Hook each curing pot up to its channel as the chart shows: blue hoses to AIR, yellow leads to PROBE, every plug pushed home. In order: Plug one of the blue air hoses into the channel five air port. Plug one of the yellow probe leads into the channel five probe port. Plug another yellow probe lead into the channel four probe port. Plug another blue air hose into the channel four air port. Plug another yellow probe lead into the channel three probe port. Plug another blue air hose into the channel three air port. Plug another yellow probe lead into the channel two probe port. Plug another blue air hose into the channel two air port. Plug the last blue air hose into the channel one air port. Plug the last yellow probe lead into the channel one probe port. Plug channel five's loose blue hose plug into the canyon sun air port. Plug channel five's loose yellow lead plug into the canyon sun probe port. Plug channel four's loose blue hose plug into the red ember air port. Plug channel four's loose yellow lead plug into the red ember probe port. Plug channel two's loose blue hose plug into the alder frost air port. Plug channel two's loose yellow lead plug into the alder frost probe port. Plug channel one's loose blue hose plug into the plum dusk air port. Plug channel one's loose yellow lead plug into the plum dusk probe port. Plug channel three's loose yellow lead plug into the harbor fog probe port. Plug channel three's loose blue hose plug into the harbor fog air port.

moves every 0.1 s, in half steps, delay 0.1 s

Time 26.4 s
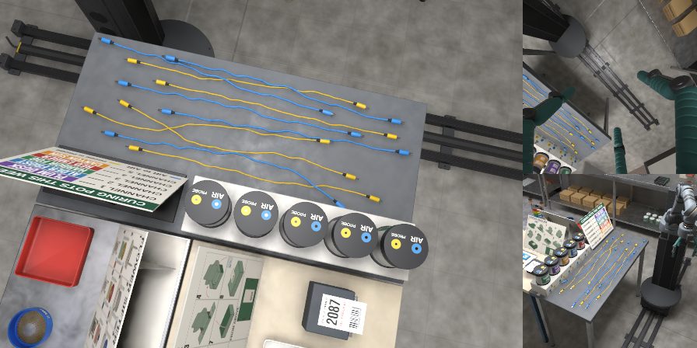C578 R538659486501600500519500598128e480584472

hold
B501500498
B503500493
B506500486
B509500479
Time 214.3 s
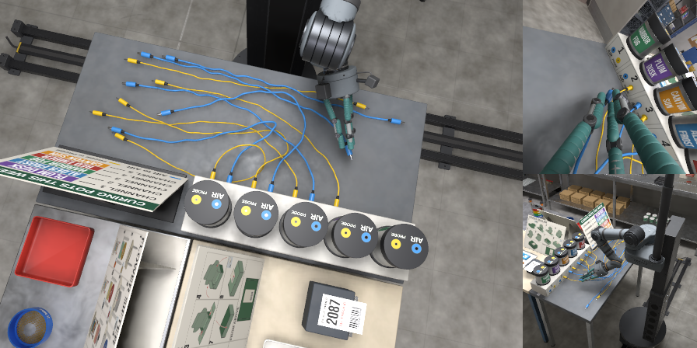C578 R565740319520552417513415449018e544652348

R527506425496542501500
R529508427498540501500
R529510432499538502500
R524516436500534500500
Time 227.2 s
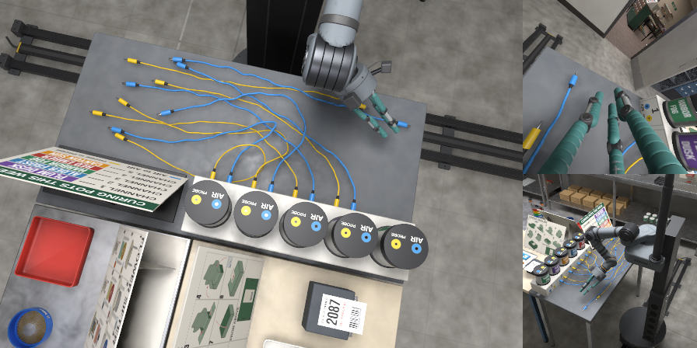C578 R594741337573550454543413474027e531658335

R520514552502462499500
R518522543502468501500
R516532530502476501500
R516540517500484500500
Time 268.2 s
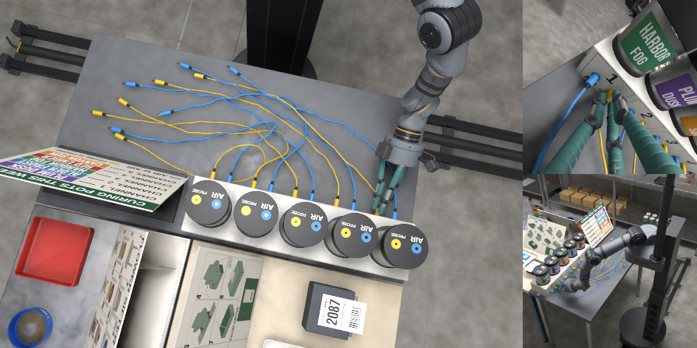C578 R587750280481552417489415449015e592656357

hold
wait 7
R495498484
R498500493494502500512
R499500496
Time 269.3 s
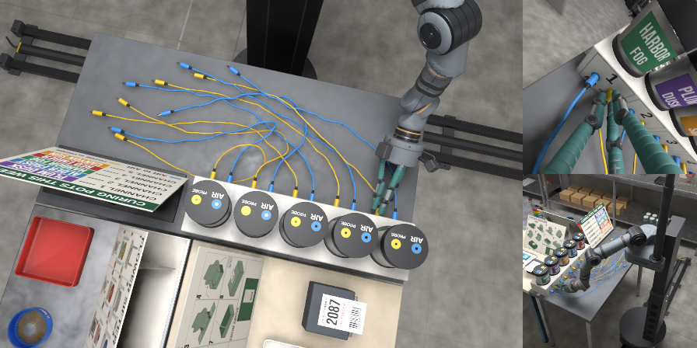C578 R587750280480551416489414450018e592657358

R499502502498500499512
R501494509
R504488516
R506474527
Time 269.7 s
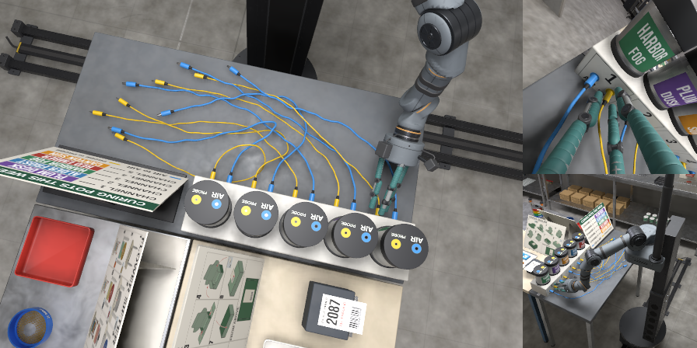C578 R588749281480550416489414451030e593656359

R507460540
R508440550
R505424560
R500412561499502502500
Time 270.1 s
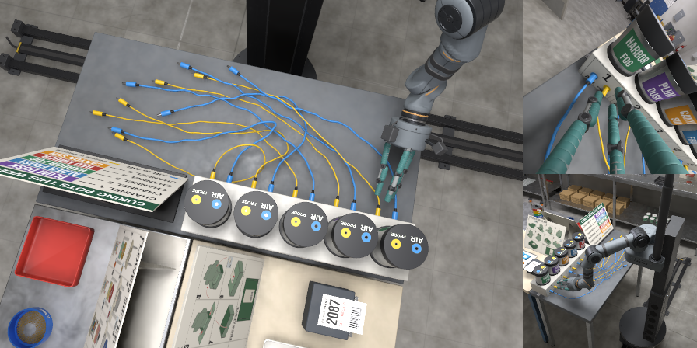C578 R589737292481551416489414451030e598642363

R493408558
R489406557
R489406557
R488404559
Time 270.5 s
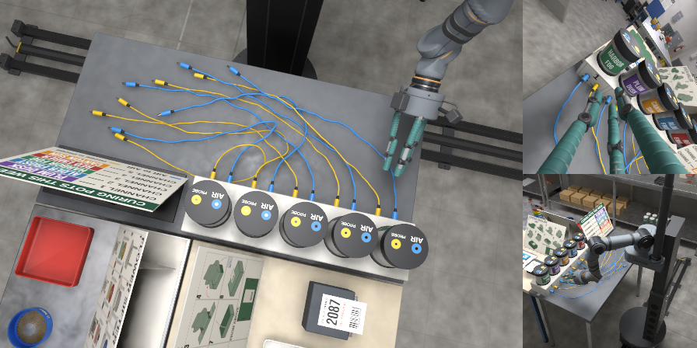C578 R588717305481551416489414450030e600621370

R488404559
R489404557
R487404557
R487404557
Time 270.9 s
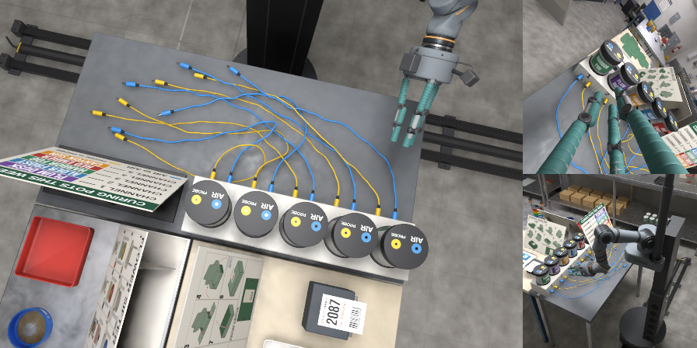C578 R586697317481551416489414450030e598600382

R489406557
R490414553
R490426545
R493446531
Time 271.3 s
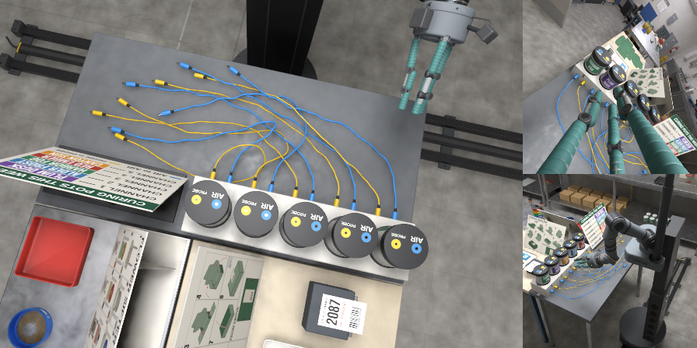C578 R584678329481551416489414451030e593582396

R496466520e502470515
R498486508
R499498498
hold
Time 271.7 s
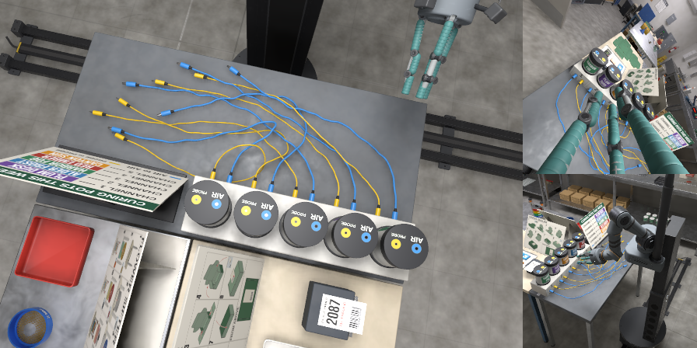C578 R583674331480551416489414451030e593578398

hold
hold
hold
R501500498
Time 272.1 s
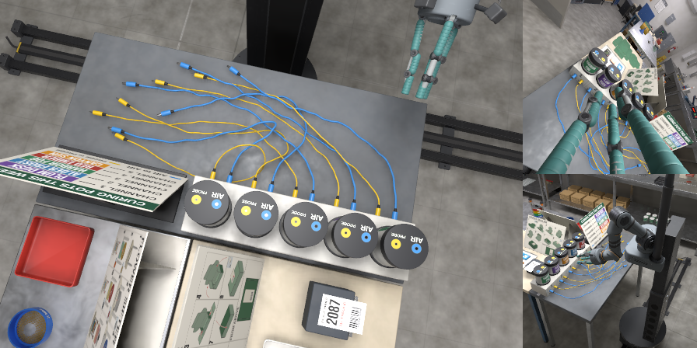C578 R583674331480550416489414451030e593578398

hold
hold
B500504500
R501500498 B500516500
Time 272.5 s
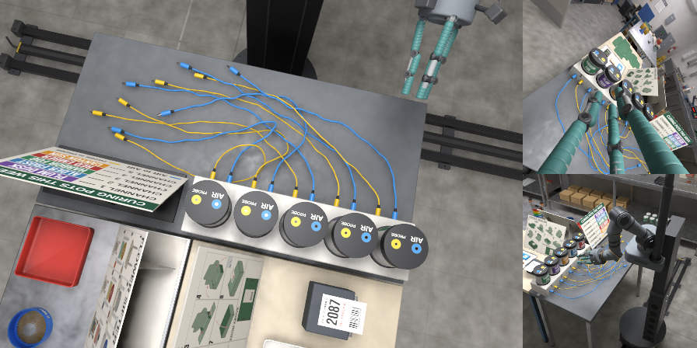C578 R583674331480550416489414451030e593578398

B501532499
B502546499
B501552499
B501550499
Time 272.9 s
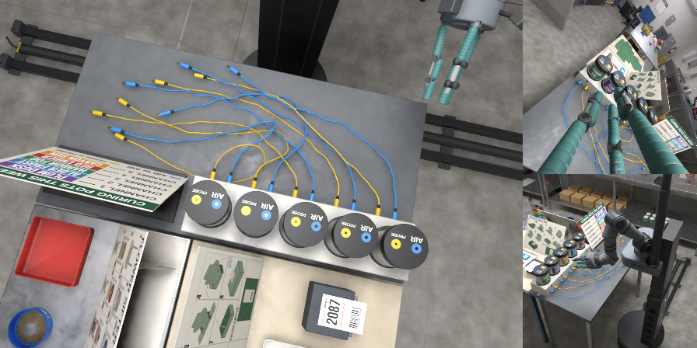C578 R601674327480550416489414451030e610578395

B501541499
B501526499
hold
hold
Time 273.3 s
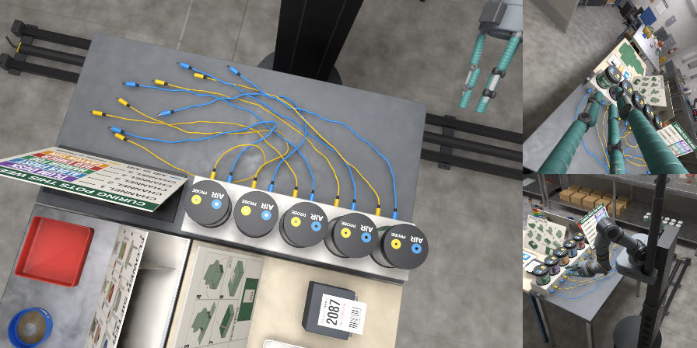C578 R613674324479550416489414451030e623578392

hold
hold
hold
hold
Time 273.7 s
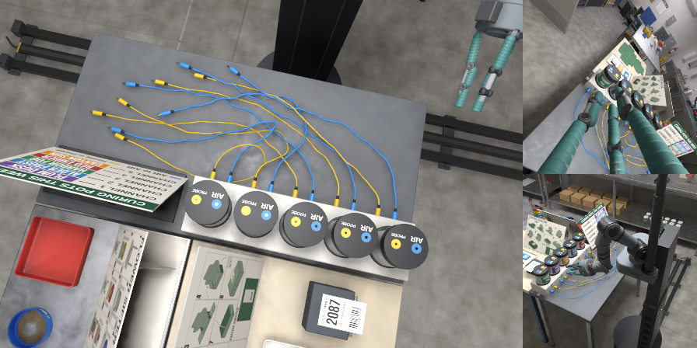C578 R612674325480550416489414451030e622578392

hold
hold
hold
hold
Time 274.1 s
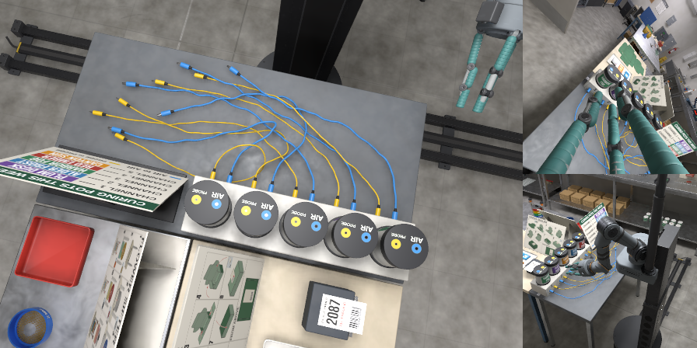C578 R611674325480550416489414451030e622578392

R501502498
R500510500e500510500
R500524500e500526500
R500540500e497540503
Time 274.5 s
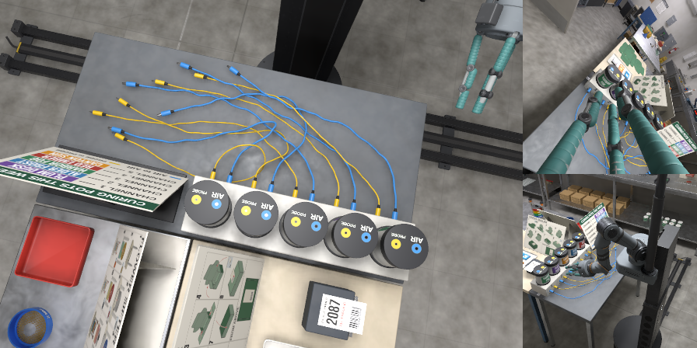C578 R612676325480550416489414451030e622581392

R500550500e502550499
R499552502e509550490
R500548500e506548494
R501544498e500544500
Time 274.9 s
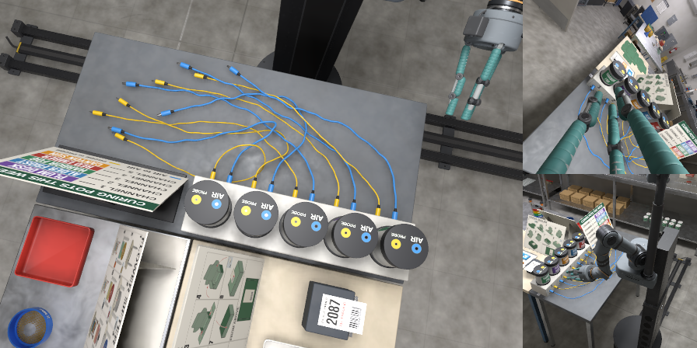C578 R612687325480550416489413451030e623592391

R500538500e497538503
R501538502e499538502
R499538502e500538500
R500538500e500538500
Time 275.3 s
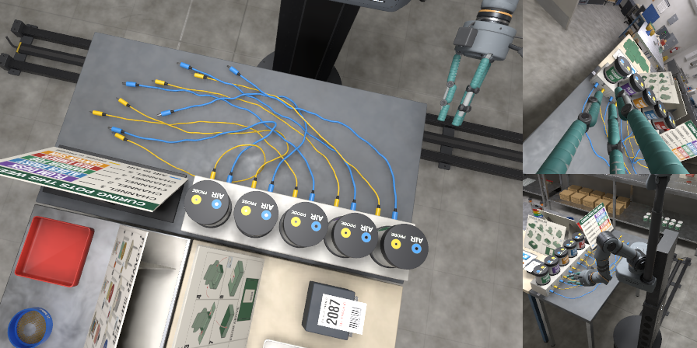C578 R612696325480550416489413451030e623600391

R500534500e495534503
R500524500e491524508
hold
hold
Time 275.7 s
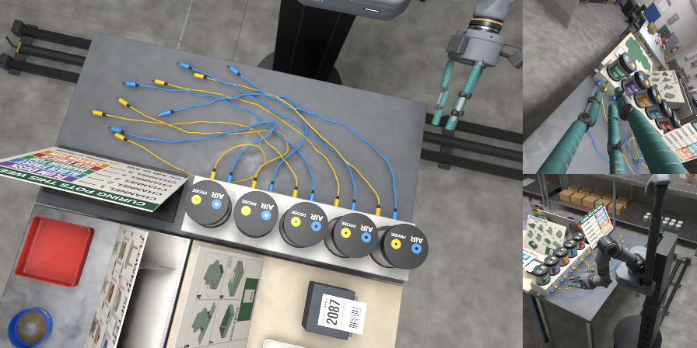C578 R612701325480550416489414451030e622605392

hold
hold
hold
hold
R501500498
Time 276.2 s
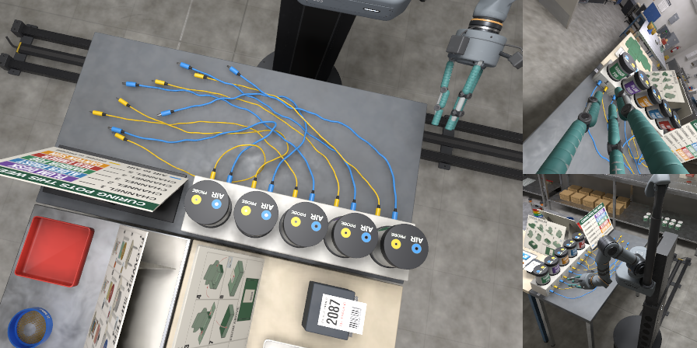C578 R612701325480550416489414451030e622605392

R504504495502498501500
R509508492504496501500
R514510488506492502500
R517512484509490505500
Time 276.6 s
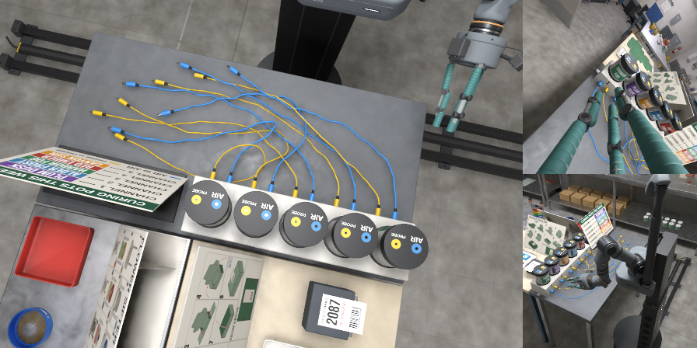C578 R613702323482552417491415449030e622605390

R519514479511488505500
R522516475511486504500
R527518475513484504500
R530518471515480507500e490494464
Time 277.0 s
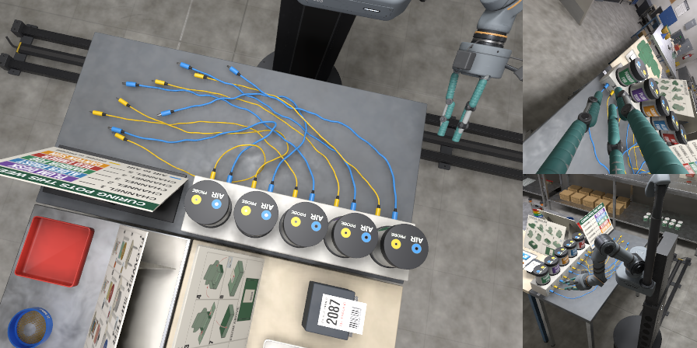C578 R618705318487558420500419441030e620604386

R531518468514476509500
R530520465516472509500
R531518466518468510500
R529516467517466512500
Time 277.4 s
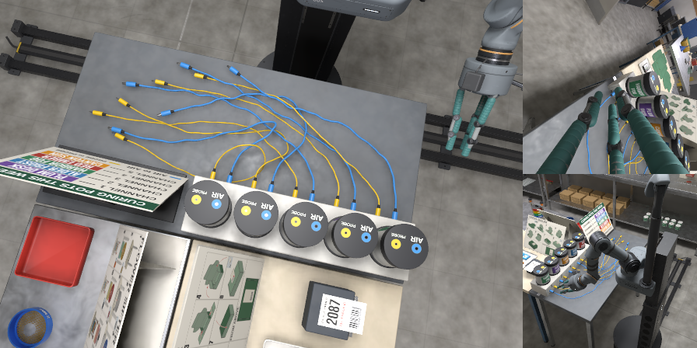C578 R625709311498567425518427434030e616603378

R527516466517462514500e469490451
R523516465516458515500e464490447
R517514465516454515500e455490449
R509510469516450517500e448490453
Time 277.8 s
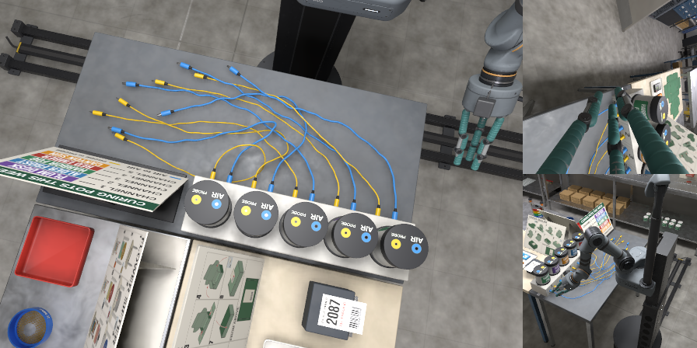C578 R630713303510575435546439436030e610602368

R501506475515446519500e443490453
R492504479513444521500e439490454
R479502479512442522500e434490455
R467502484511438524500e429490459
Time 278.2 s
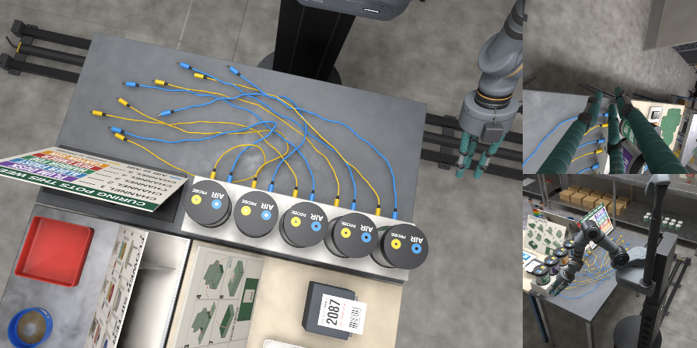C578 R628714299520583449578455456030e598600358

R455498490511436526500e424490462
R441496494510432528500e420492467
R427496499510428530500e416492472
R415496503509424532500e415496476
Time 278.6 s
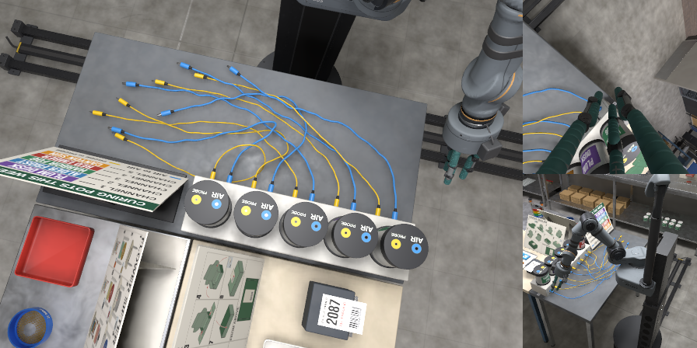C578 R616714297522591466597476499030e582598352

R401494507510420536500e417496479
R393492513512418537500e422500482
R380494516514418538500e427502486
R363496517515420540500e430506489
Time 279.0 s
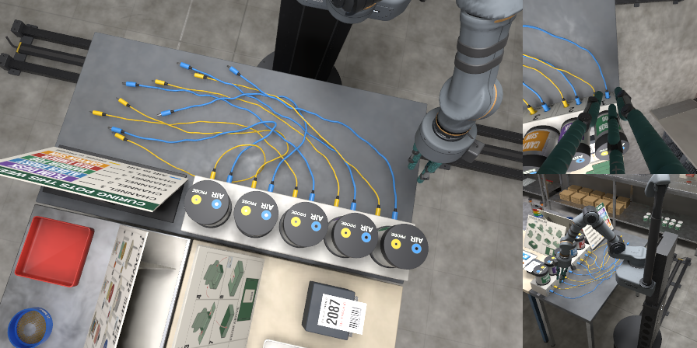C578 R593712300511598483584500554030e566598348

R336498517518420543500e428508488
R302500519522424544500e422510489
R273502524526430546500e415510491
R255502536530436547500e412512494
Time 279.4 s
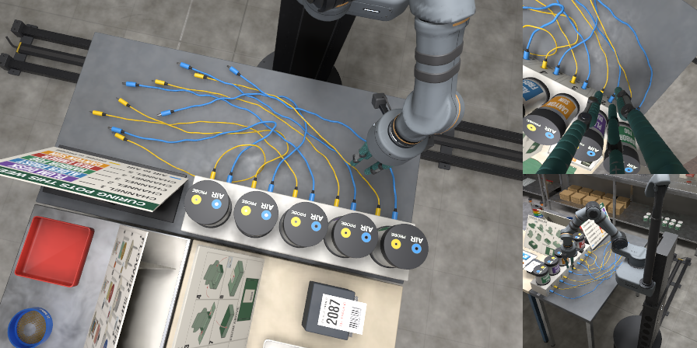C578 R553712304485599497539509591030e549599347

R251502549532440545500e411512498
R257498561537446543500e408514505
R269492571540448540500e414514509
R286488579541450536500e418514517
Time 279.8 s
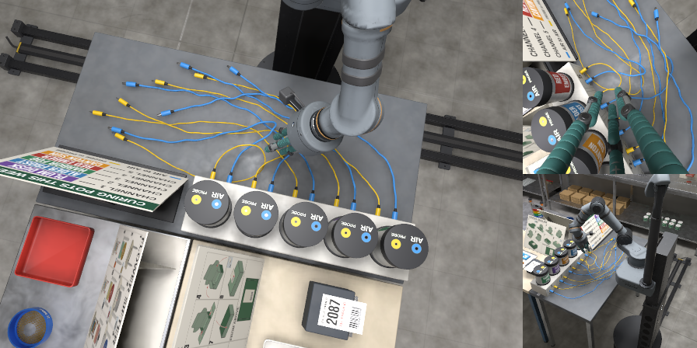C578 R501712316455589509498489599030e529602348

R305484584543454530500e421512520
R322480588546456527500e426512523
R341478587547458523500e431512527
R359478584547462518500e436510531
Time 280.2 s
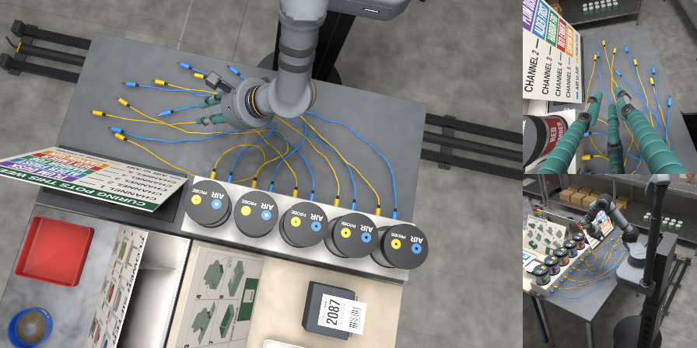C578 R462708335436574517471455585030e512604354

R374480583545464516500e441512530
R390482579542466513500e446510534
R406484576541470510500e451510535
R420486570539474508500e457512531
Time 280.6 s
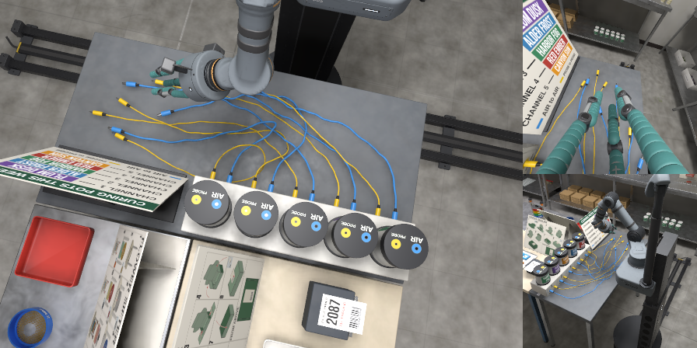C578 R438704352425562522458429557030e500606362

R431488562536476507500e462510528
R441490555532478506500e467508532
R451492550528480504500
R459494544525484501500
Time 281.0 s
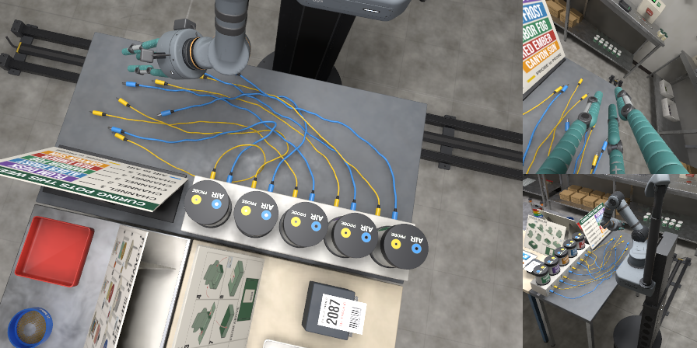C578 R425702364419554523453417531030e492607368

R468496536521486500500
R477496528516488501500
R483496522512492502500
R489498515510496501500e493506508
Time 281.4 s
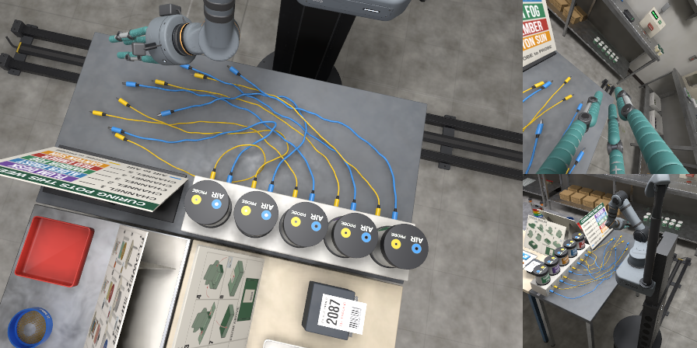C578 R419701370417551522452414516030e488608371

R493500508506498502500e497508510
Re500502506
hold
hold
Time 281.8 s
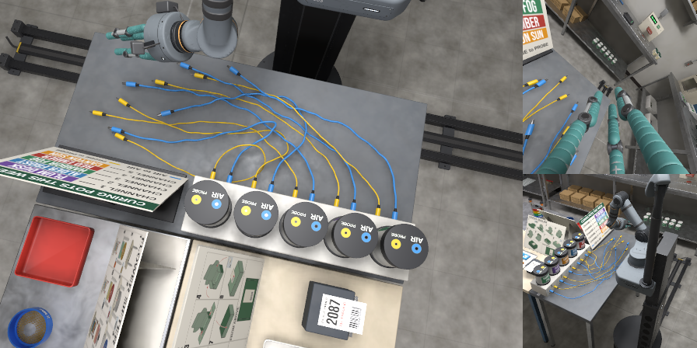C578 R418701371416550523452413513030e488609373

R500500500
hold
hold
R499500502
R499500502
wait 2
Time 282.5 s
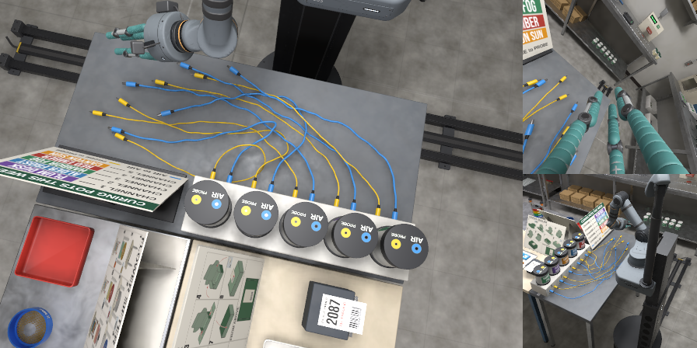C578 R418701372416550523452413513030e488608373

R500508494500500500497
R498518485
R499536470
R498552458
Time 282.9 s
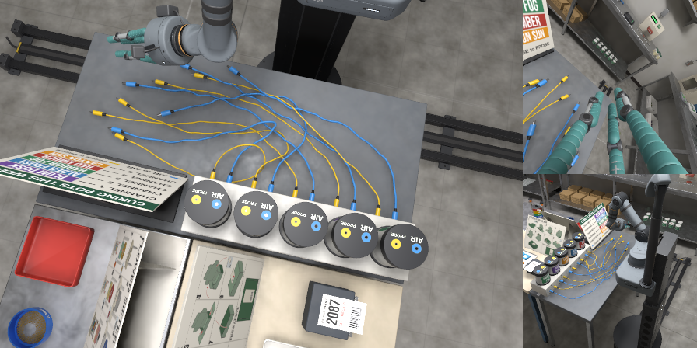C578 R418705369416550523452413513027e487612369

R496566446501498498500
R496574438
R497576434
R500574431
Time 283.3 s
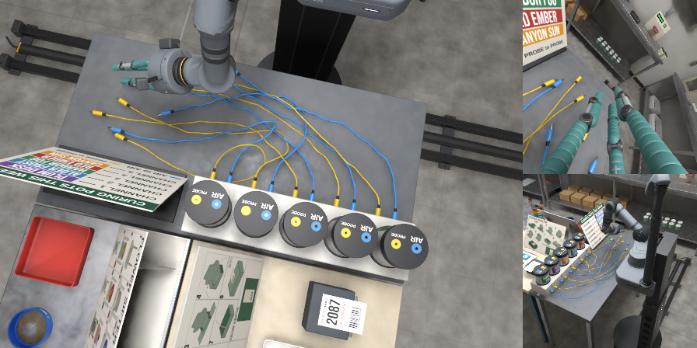C578 R417720356417550523452413512027e485627355

R501568427
R503564423
R505562424498496499500
R503560428
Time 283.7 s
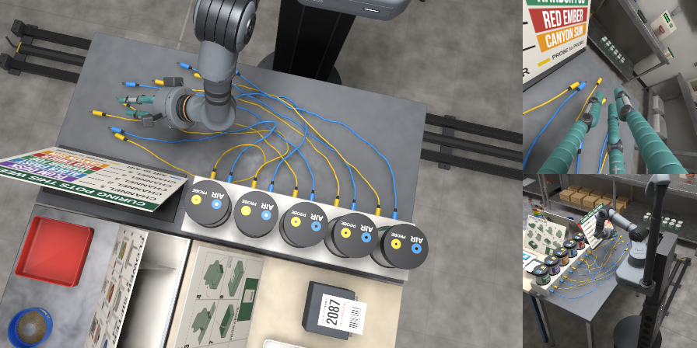C578 R417734340416550523452413512027e487643343

R499558441
R496558457
R492552477
R490544491
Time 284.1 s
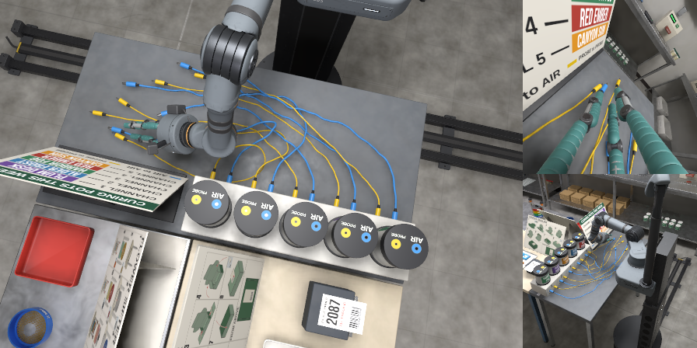C578 R417747331416550523452413512027e487656337

R492532498
R494520500
R498510499
hold
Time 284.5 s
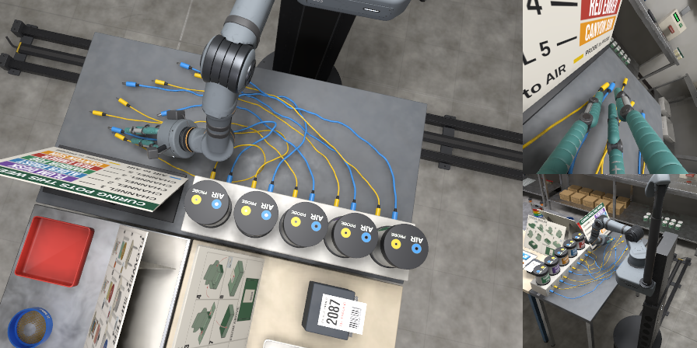C578 R415752331416550522451413512027e486661337

hold
hold
R499502502
R501506504
R503508505
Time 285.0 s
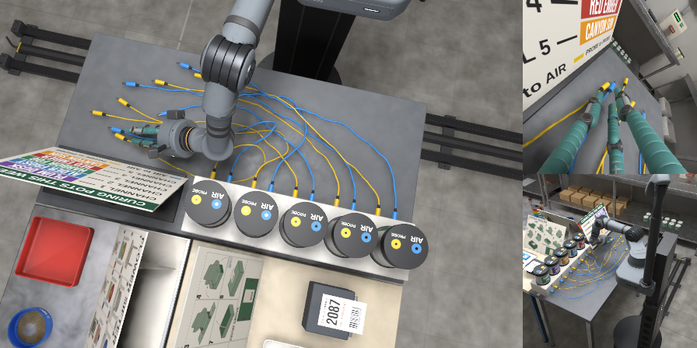C578 R415752331416550521451414512027e486661337

R505508506
R505508506
R505510506500502500500
R503510505
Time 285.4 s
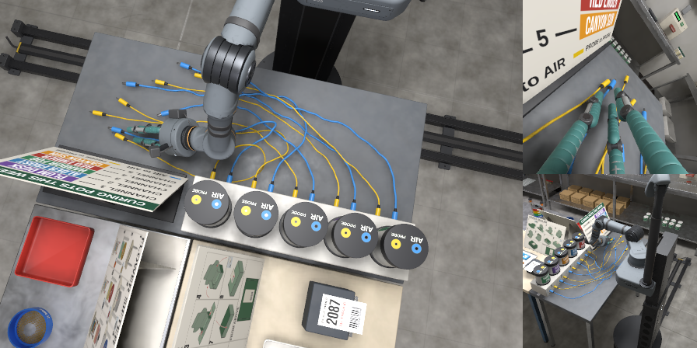C578 R416754332416550522451414512027e487663337

R501510502
R499508502
R498508499
R498508499
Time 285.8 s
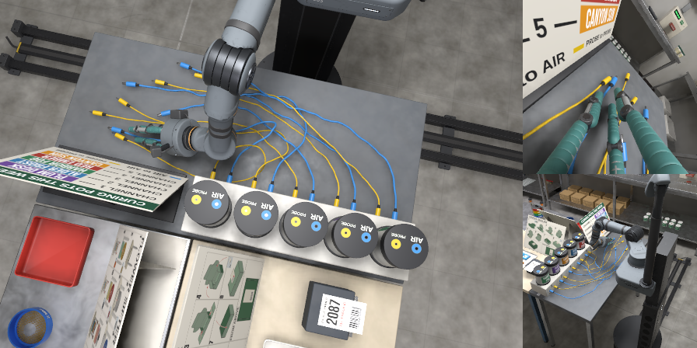C578 R417756333416550522451414513027e487665337

R500506500
R500506500
R500508500
R500510500
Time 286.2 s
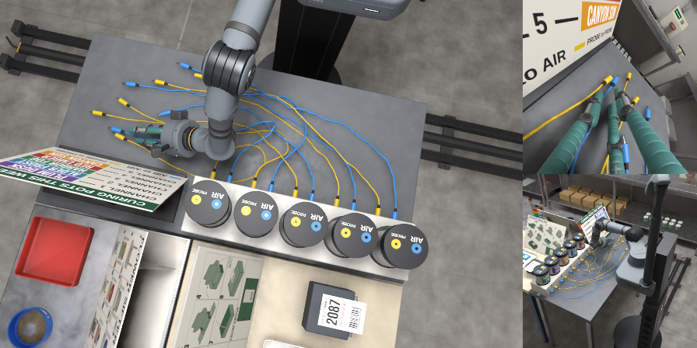C578 R416758333416550522451414513027e487666337

R500500500
hold
hold
hold
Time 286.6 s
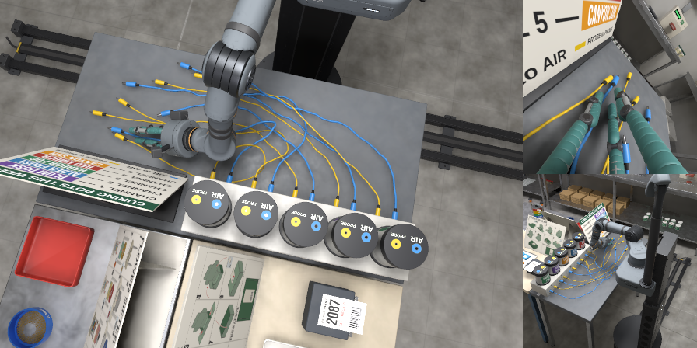C578 R416758333416550522451413513027e487666337

hold
hold
R499498504
R498498506
R496498511
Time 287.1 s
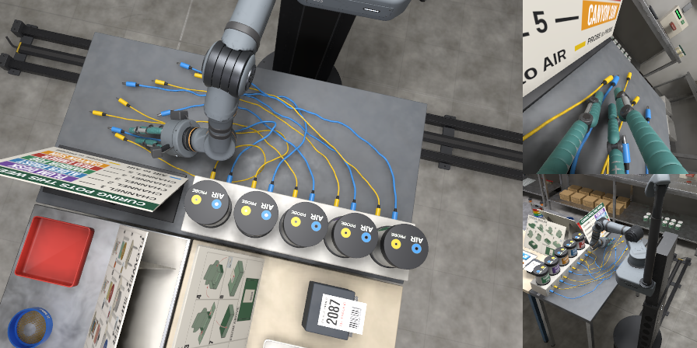C578 R416757333416550522451414513027e486665337

R493500517
R487500521
R485500523
R481500519
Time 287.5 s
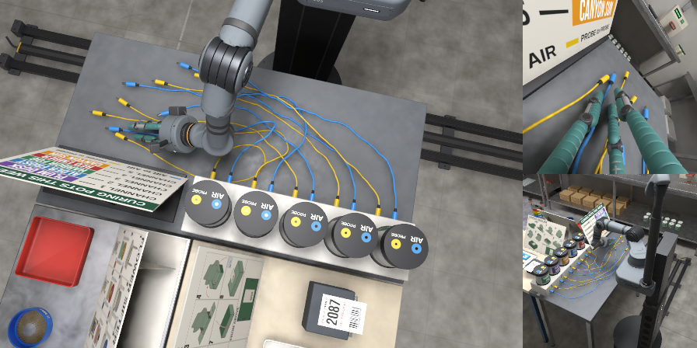C578 R414757337416550522451414513027e484665340

R480500517
R477500514
R475498513
R483492507
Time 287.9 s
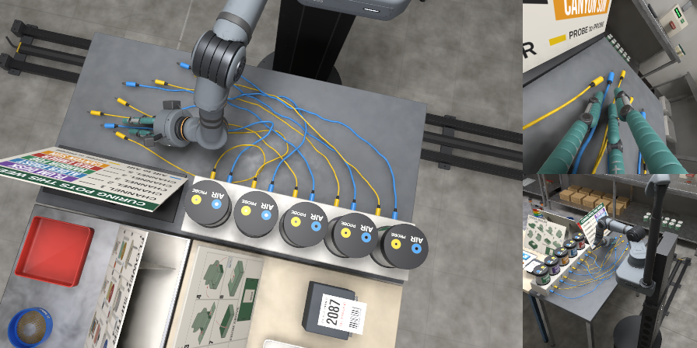C578 R410757340416550522451414513027e480665342

R494482498
R503478490
R507478485
R506484479
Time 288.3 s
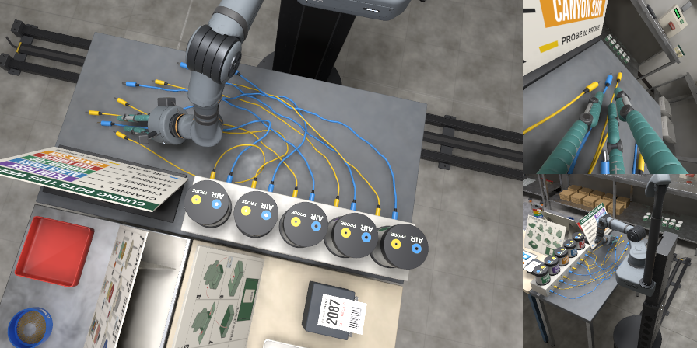C578 R409753340416550522451414513027e480661342

R506492479
R502498486
hold
R500500500
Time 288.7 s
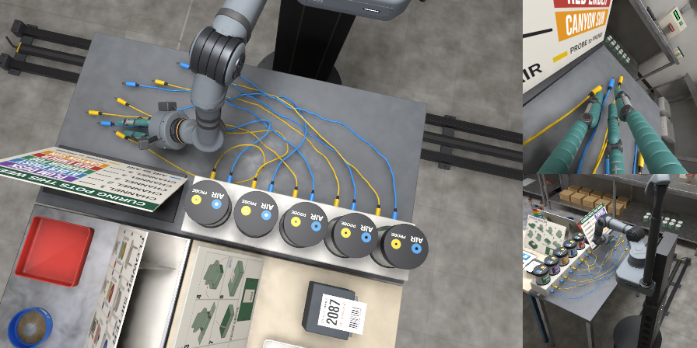C578 R410752336416550522451414513027e481660340

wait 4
R500500500
hold
hold
R496498501500496500500
R488494505500490500500
